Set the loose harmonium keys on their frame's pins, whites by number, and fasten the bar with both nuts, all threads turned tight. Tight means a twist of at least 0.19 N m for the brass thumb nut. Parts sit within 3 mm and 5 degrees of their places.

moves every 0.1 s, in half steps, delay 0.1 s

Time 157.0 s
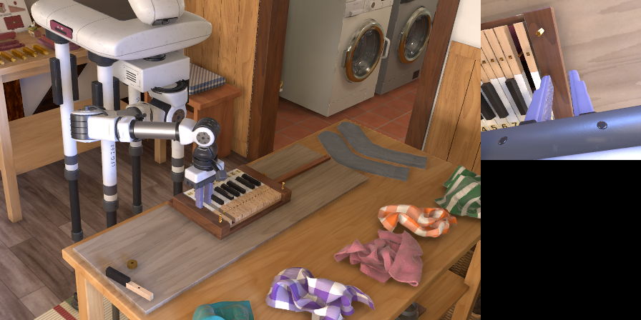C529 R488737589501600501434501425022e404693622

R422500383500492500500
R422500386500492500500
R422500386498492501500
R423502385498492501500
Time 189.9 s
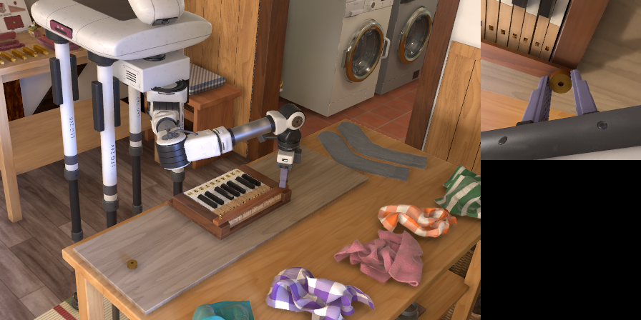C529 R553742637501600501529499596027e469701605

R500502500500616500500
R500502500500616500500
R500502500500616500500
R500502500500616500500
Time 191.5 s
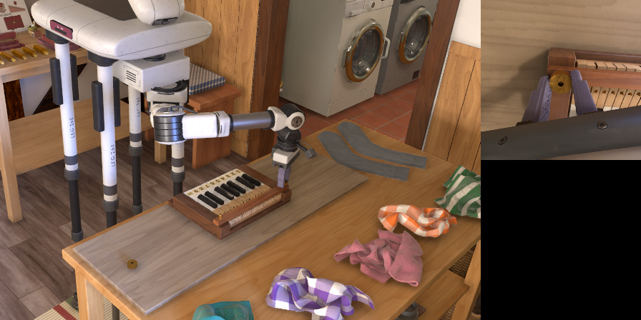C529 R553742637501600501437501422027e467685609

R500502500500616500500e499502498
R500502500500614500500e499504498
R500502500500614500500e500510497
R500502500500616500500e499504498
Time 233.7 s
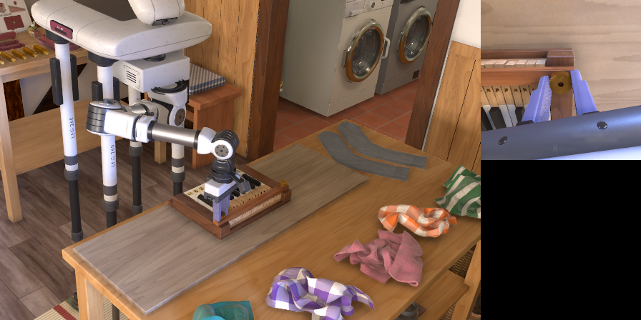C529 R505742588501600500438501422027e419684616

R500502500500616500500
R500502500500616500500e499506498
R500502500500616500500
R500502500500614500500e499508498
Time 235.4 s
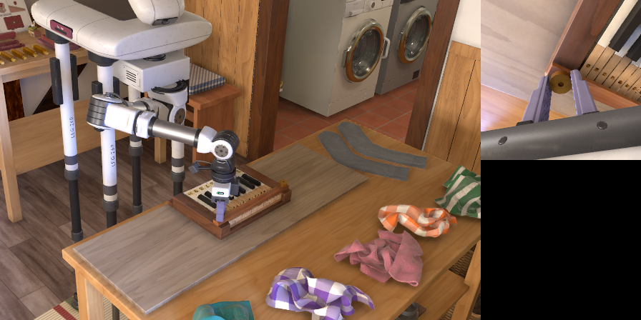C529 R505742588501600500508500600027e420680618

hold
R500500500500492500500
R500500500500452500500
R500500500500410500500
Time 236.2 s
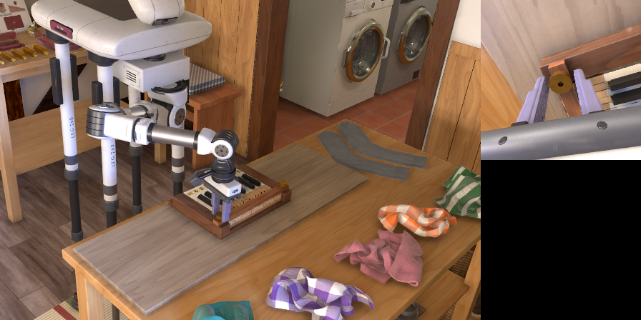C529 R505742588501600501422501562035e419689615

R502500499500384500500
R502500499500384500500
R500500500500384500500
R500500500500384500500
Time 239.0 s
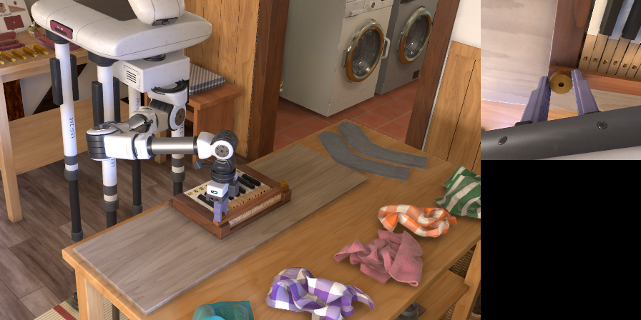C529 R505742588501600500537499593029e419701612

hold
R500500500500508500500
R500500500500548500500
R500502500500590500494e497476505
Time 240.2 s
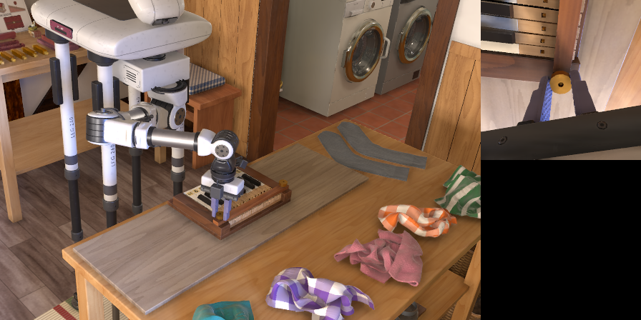C529 R505742588501600500586499449025e419691614

R500502500500614500500e504462512
R500502500500616500500e502474509
R500502500500616500500e501496502
R500502500500616500500
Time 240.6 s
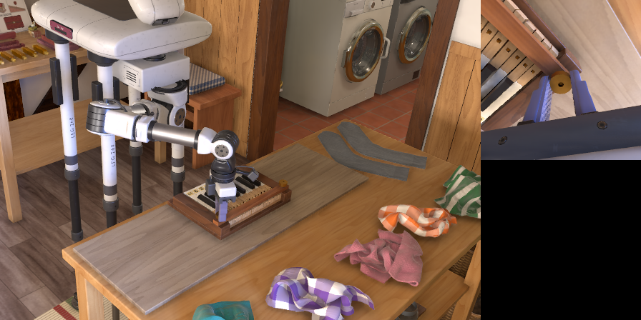C529 R505742588501600500508500400025e419684616

R500502500500616500500e499504498
R500502500500616500500e499504498
R500502500500616500500e499506498
R500502500500616500500e499506498
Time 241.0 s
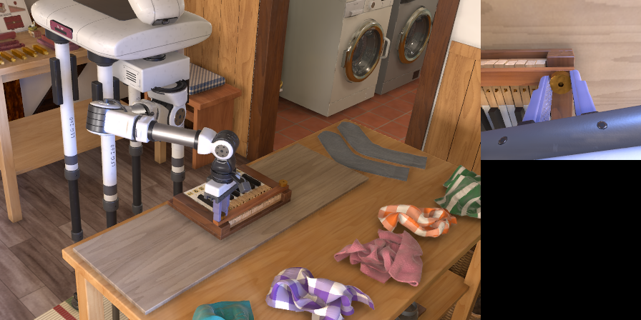C529 R505742588501600500438501422025e419684616

R500502500500616500500
R500502500500616500500e499506498
R500502500500616500500e499506498
R500502500500614500500e498498501
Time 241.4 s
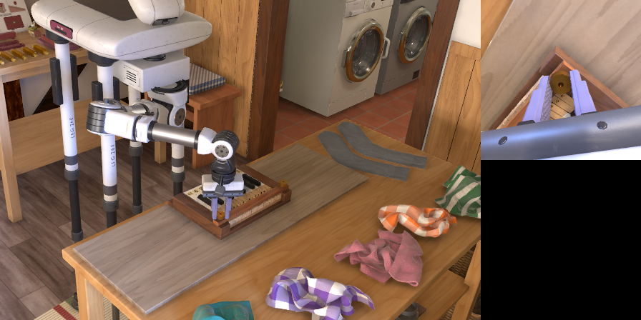C529 R505742588501600500400501496025e419684616

R500502500500614500500e499504498
R500502500500616500500
R500502500500616500500e499504498
R500500500500616500500e499506498
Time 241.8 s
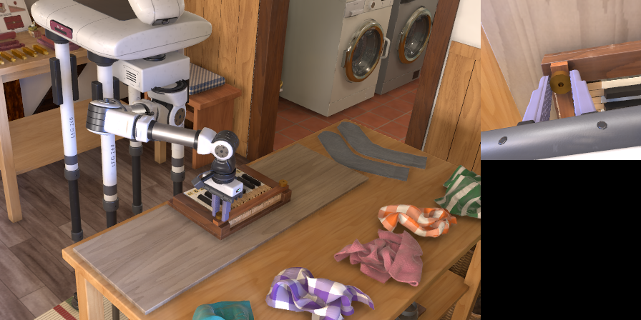C529 R505742588501600500431500572025e419684616

R500500500500616500500
R500500500500608500500
R500500500500568500500
R500500500500526500500
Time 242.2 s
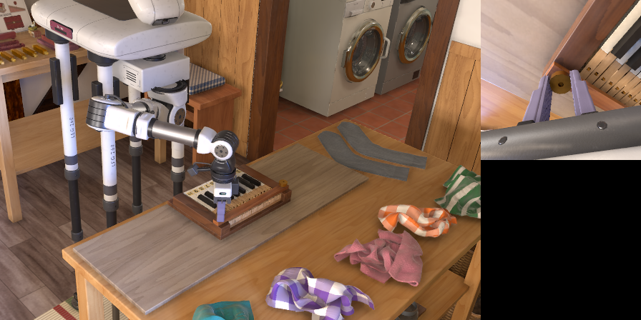C529 R505742588501600500505499600025e419680618

hold
hold
R500500500500500500510
hold
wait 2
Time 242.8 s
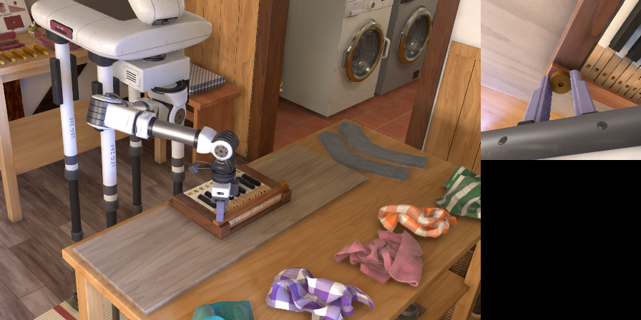C529 R505742588501600500508499600025e419680618

hold
hold
R500500500500492500500
R500500500500452500500
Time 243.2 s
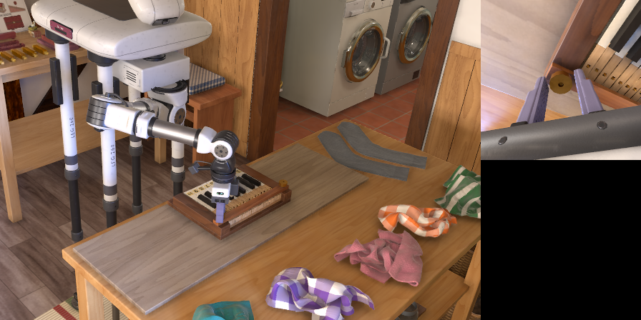C529 R505742588501600500507499600035e419680618

R500500500500410500500e496532488
R500500500500388500500
R500500500500384500500
R500500500500384500500
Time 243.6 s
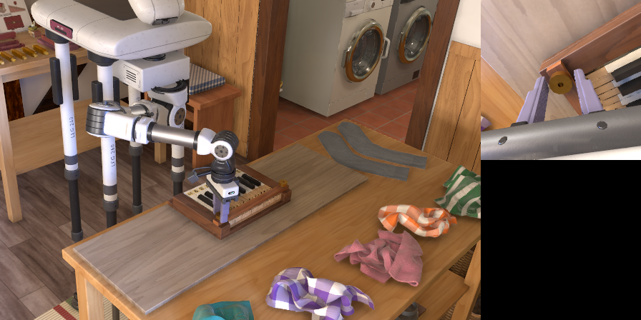C529 R505742588501600501445500584035e419685616

R500500500500384500500
R502500499500384500500e500536490
R502502499500384500500
R500502500500384500500
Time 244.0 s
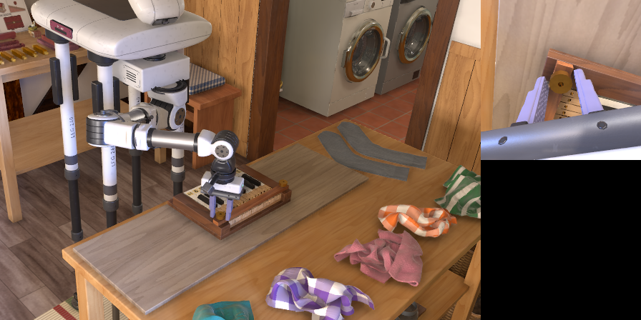C529 R505742588501600501400501503035e419694613

R500500500500384500500
R500500500499384498500
R500500500500386500500
R500500500500386500500e503508498
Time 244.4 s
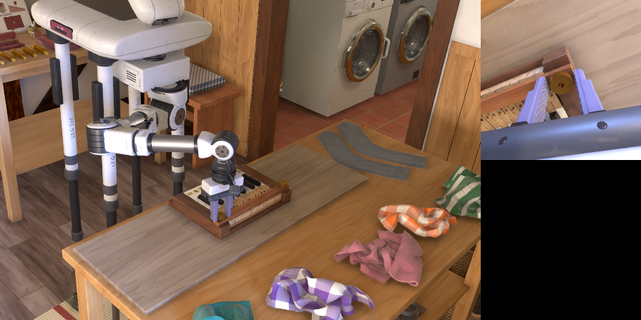C529 R505742588501600501432501427035e419698612

R501500502500384500500e498496501
R500500500500384500500
R500500500500384500500
R500500500500384500500e500502500
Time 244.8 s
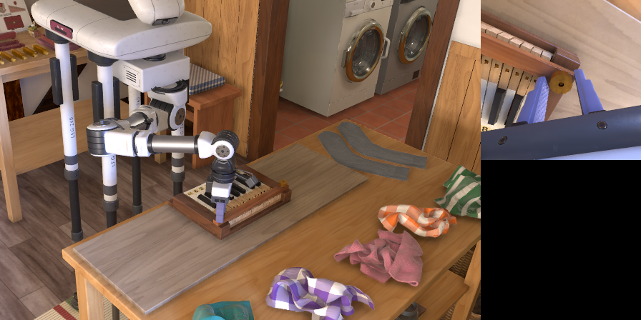C529 R505742588501600500500500400035e419698612

R500500500500384500500e500486503
R498500501500384500500
R500500500500384500500
R500500500500384500500e498496501
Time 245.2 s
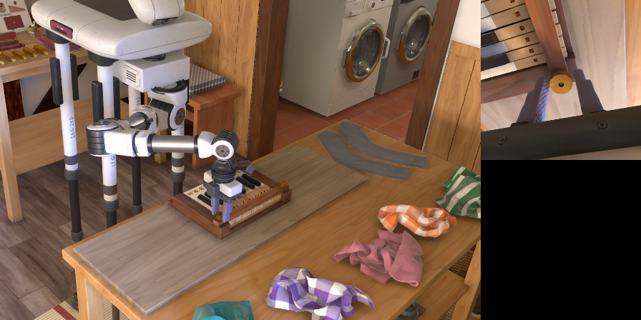C529 R505742588501600500582499443035e419700612

R500500500500384500500e500486503
R498500501500384500500
R500500500500384500500
R502500499500386500500e501490502
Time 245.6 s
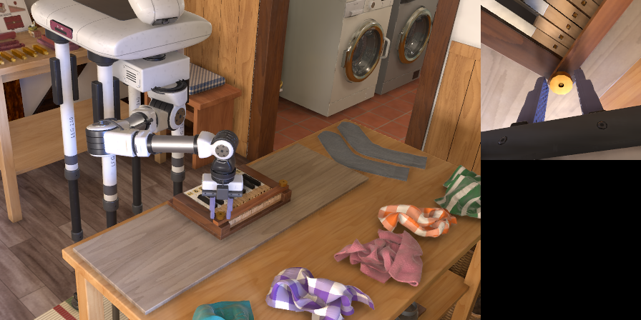C529 R505742588501600500597499525035e419700612

R500500500501386502500
R497500500500384500500
R500502500500392500494
R500500500500432500500
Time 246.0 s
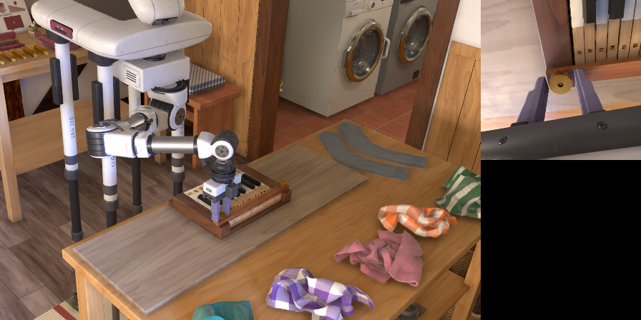C529 R505742588501600500547499588035e419701612

R501498502500474500500
R500500500
hold
R500500500500500500494
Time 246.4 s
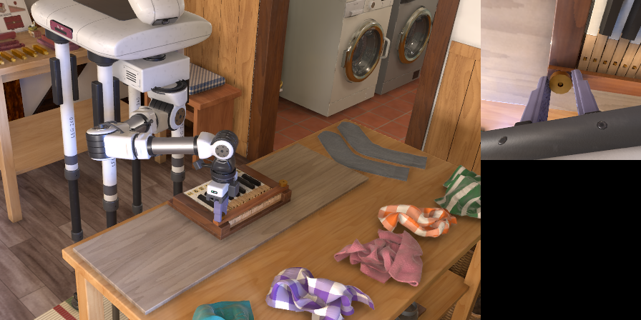C529 R505742588501600500537499593029e419701612

hold
hold
R500500500500508500500
R500500500500548500494
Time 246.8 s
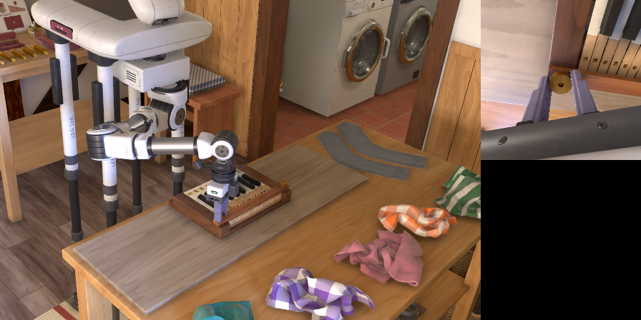C529 R505742588501600500537499593027e419701612

R500500500500590500500
R500500500500610500500e499472506
R500500500500616500500
R500500500500616500500
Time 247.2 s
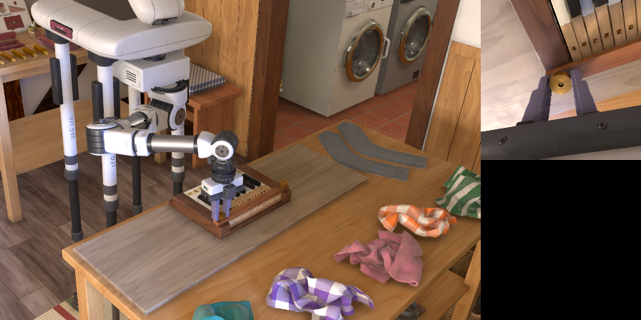C529 R505742588501600500591499542027e419696613

R500500500500616500500
R500500500500616500500
R500500500500616500500
R500500500500616500500
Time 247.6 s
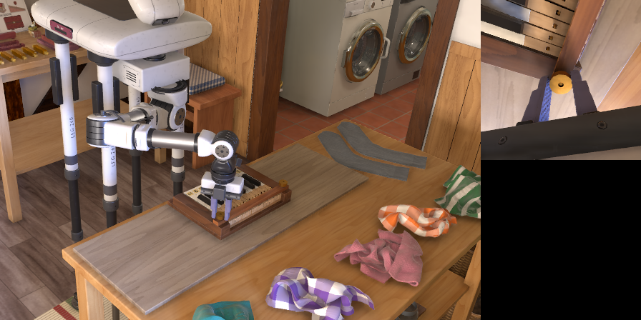C529 R505742588501600500591499459027e419691614

R500500500500616500500
R500500500500616500500e502464512
R500500500500616500500
R500500500500616500500e501494502
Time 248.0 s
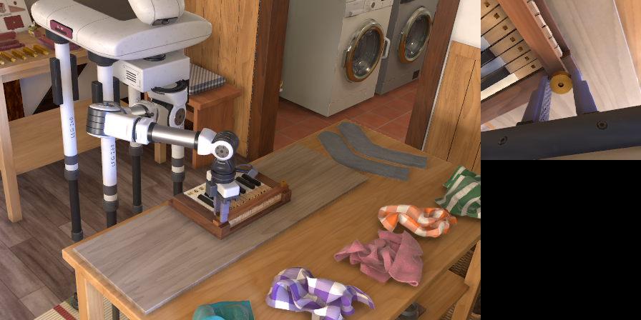C529 R505742588501600500529500404027e419684616

R500500500500616500500
R500500500500614500500e499506498
R500500500500614500500e499506498
R500500500500616500500
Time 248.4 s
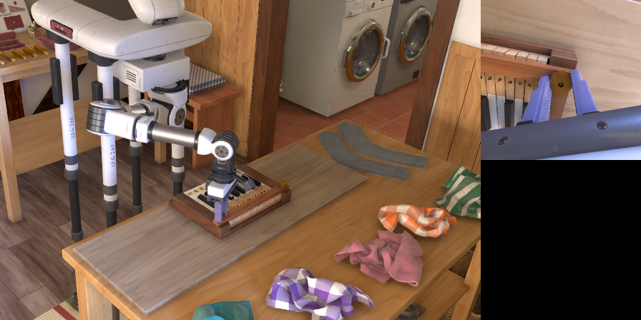C529 R505742588501600500447501415027e419685616

R500500500500616500500e500500500
R500500500500616500500e499504498
R500500500500616500500e499512496
R500500500500616500500e499506498
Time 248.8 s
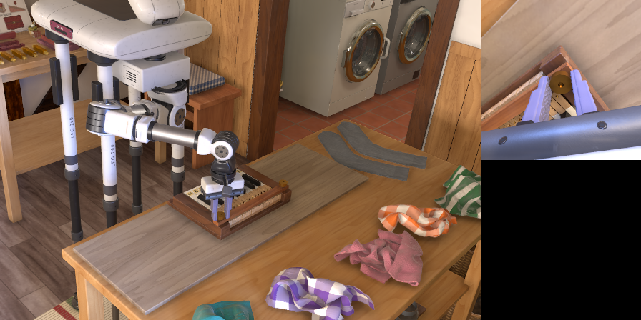C529 R505743588501600500401501484027e419685616

R500500500500616500500e501496502
R500500500500616500500e500500500
R500500500500616500500
R500500500500616500500e500502500
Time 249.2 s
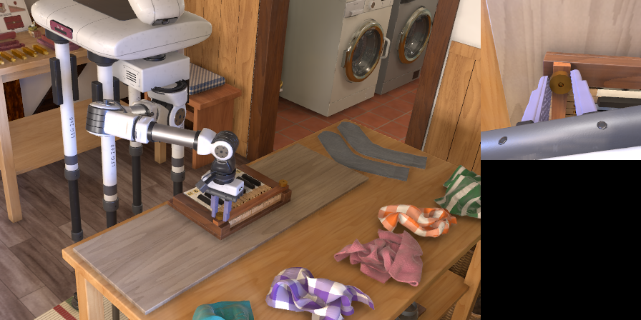C529 R505743588501600500423501564027e419684616

R500500500500616500500e499504498
R500500500500616500500
R500500500500608500500
R500500500500568500500
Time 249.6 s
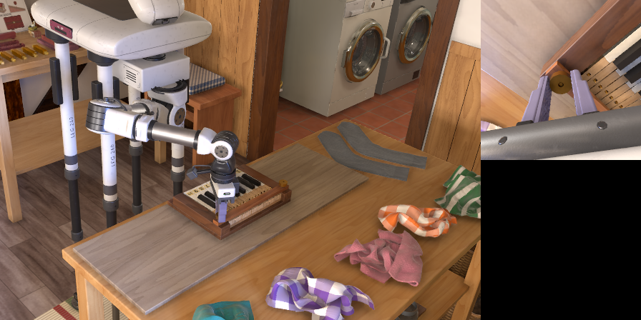C529 R505743588501600500487500599027e419683616

R500500500500526500500
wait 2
R500500500500500500510
R500500500500500500508
hold
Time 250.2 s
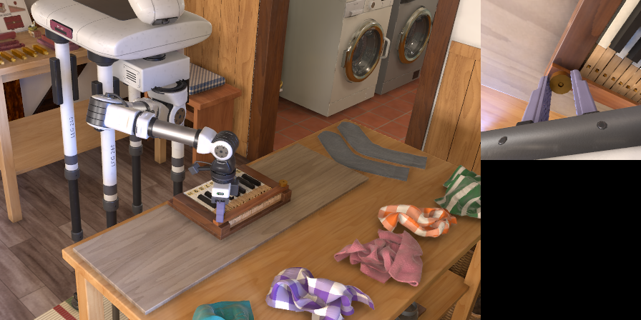C529 R505743588501600500508500600027e419680617

hold
hold
hold
R500500500500492500500
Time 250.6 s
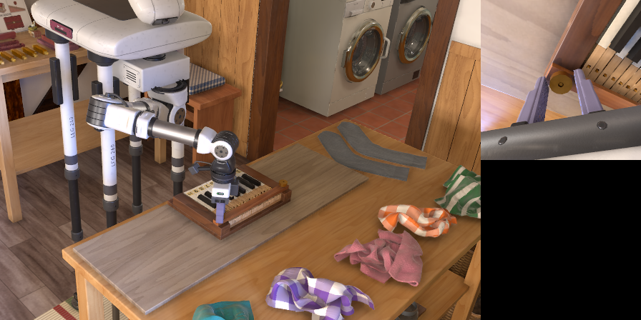C529 R505743588501600500507500600035e419680617

R500500500500452500500
R500500500500410500500e496536488
R500500500500390500500
R500500500500386500500
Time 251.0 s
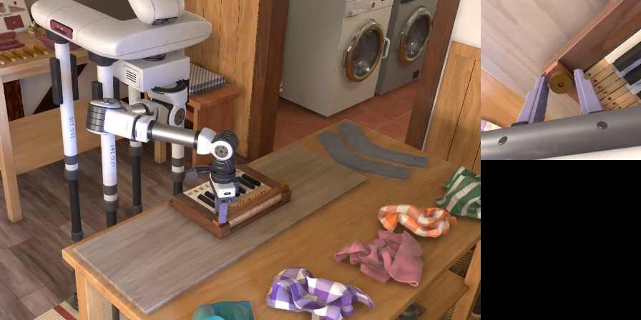C529 R505743588501600500464500593035e419684616

R500500500500386500500
R500500500500386500500
R502500499500386500500
R502500499500386500500
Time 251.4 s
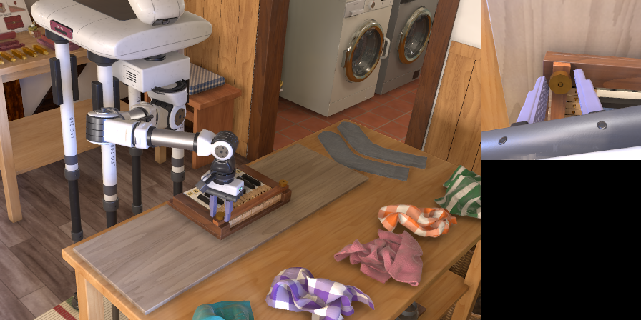C529 R505742588501600501403501525035e419692614

R500500500500384500500e501532492
R500500500500384500500
R500500500500386500500
R501500502500386500500
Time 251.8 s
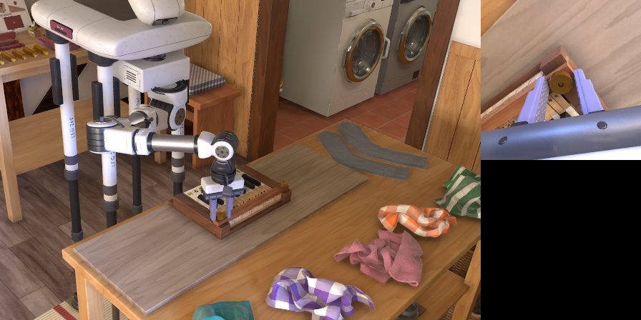C529 R505742587501600501412501453035e419696613

R501500502500386500500
R500500500500386500500e498496501
R500500500500386500500
R500500500500386500500
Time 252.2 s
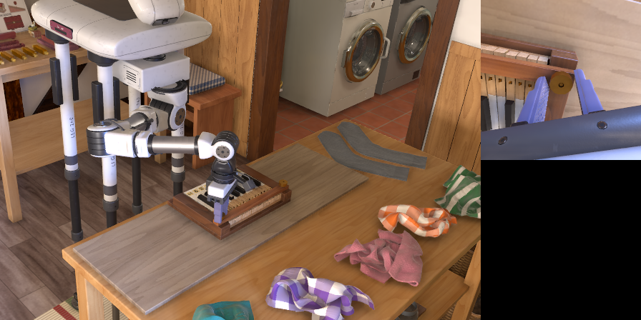C529 R505742588501600501476501403035e419699612

R500502500500384500500e499512498
R500500500500384500500e494486505
R498500501500386500500
R500498500500386500500
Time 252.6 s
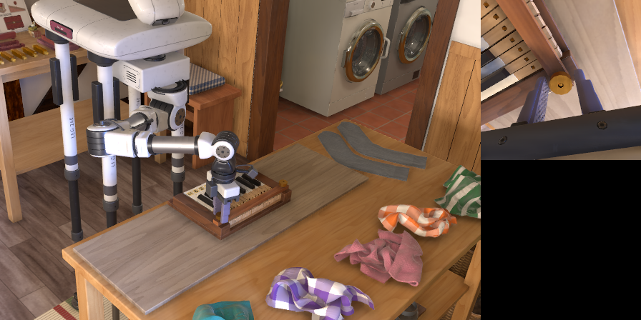C529 R505742588501600500565500424035e419698612

R500500500502386499500e500502500
R500500500500386500500e498484504
R500500500500386500500
R500500500500392500494
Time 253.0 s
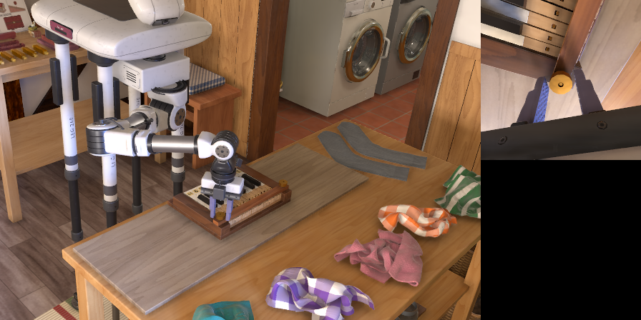C529 R505742588501600500599499488035e419698612

R500502500500432500500
R500500500
R500500500500496500500
hold
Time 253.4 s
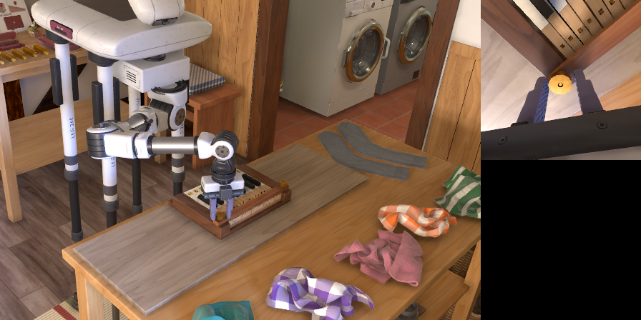C529 R505742588501600500596499528029e419700612

R500500500500500500494
hold
R500500500500500500494
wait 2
R500500500500508500500
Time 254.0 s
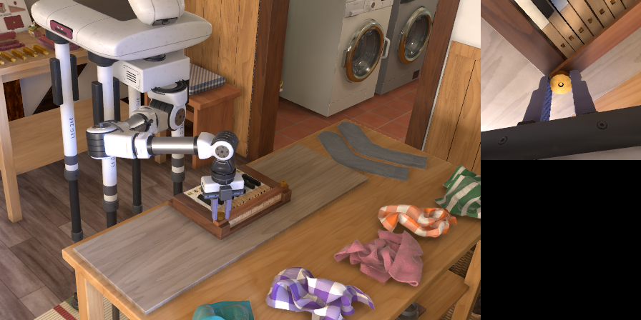C529 R505743588501600500596499529025e419700612

R500500500500544500500
R500500500500584500500
R500500500500602500500
R500500500500606500500
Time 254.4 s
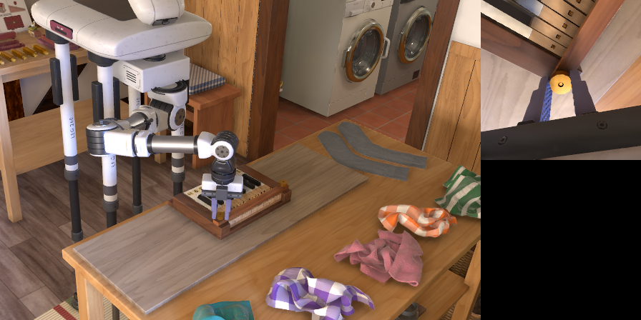C529 R505743588501600500598499478025e419697612

R500500500500606500500
R500500500500608500500
R500500500500608500500
R500500500500606500500
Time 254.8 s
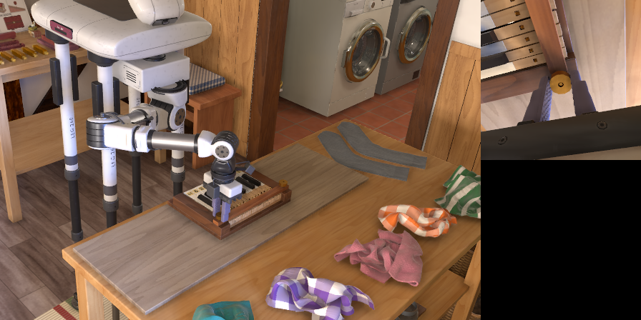C529 R505743588501600500553500415025e419692614

R500500500500606500500
R500500500500606500500
R500500500500606500500
R500500500500608500500
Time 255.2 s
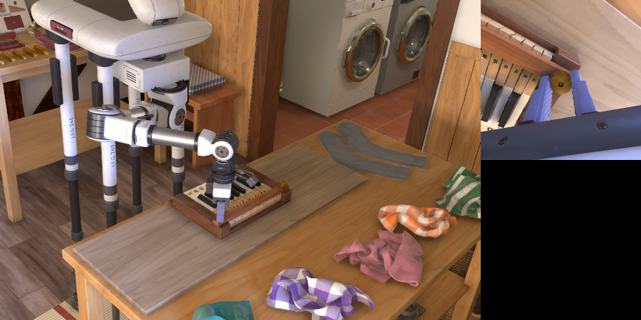C529 R505743588501600500488501401025e419688615

R500500500500608500500e500490503
R500500500500606500500
R500500500500606500500e501486504
R500500500500600500500e499506498
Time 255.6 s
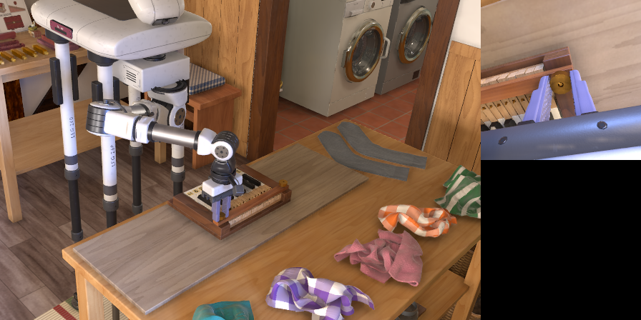C529 R505743588501600500415501447025e419683616

R500500500500564500500e498518494
hold
hold
hold
